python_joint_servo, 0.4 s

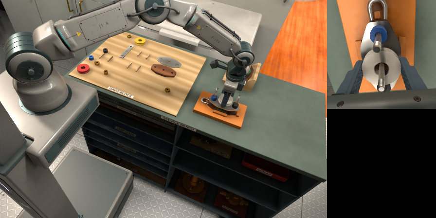R joints 44 68 -28 59 30 59 21, 427 -566 880, -1 -1 -100, 100 -3 -1, 55. Torso joints 587. Base. Camera -315 -535 1585, 62 20 -76, 38 -92 7
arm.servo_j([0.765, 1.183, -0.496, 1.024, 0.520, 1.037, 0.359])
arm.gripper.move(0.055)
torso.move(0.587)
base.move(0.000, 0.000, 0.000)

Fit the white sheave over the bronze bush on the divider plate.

arm.servo_j([0.767, 1.190, -0.493, 1.019, 0.521, 1.040, 0.358])
arm.gripper.move(0.045)
